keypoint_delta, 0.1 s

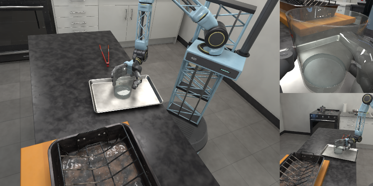R 1 683 838, -32 13 -94, -95 -2 32, 101, tips 0 -64 176, 30 64 179, 0 60 178, -30 56 178. Camera 1659, 9 67 74, 99 -13 0

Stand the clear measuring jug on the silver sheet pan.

R500502500486501506514502496t500517500i500496500m500489500r500490500
